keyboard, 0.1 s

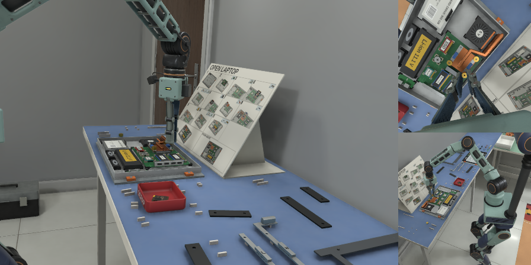R -67 273 1063, 0 100 0, 26 0 96, 14. Base. Camera 329, 2 23 97, 100 -7 0

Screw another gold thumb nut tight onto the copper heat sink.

> f2 e6 x13
